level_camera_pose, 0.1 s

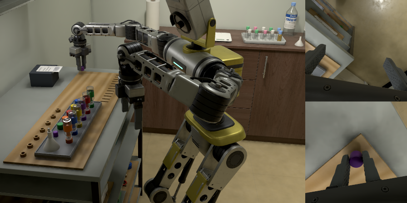R -370 694 1794, -1 100 1, 57 0 82, 24. L -61 547 991, 0 100 0, 39 0 -92, 110. Base. Camera 1607, 0 45 90, 100 -1 0
R407673698499600501557500582024 L485637498500600500539500408110 B500500500

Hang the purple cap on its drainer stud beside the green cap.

R408672688499600500553500585020
